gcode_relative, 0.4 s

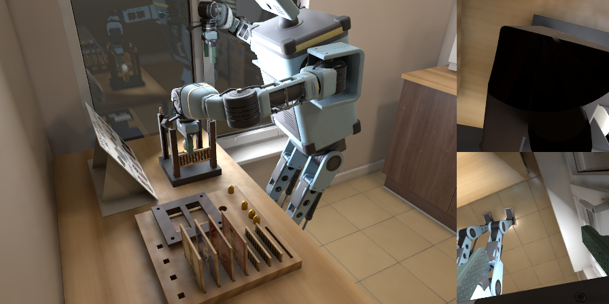R 259 -399 346, 0 0 -100, 0 -100 0, 110. L 470 64 124, -1 10 -100, 12 -99 -10, 5. Base. Camera 673 1187 757, -26 -83 -49, -95 31 -1

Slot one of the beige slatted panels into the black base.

T2 G91 G1 X0.3 Y-0.4 Z-32.4 A0.0 B0.0 C0.0 S0.4
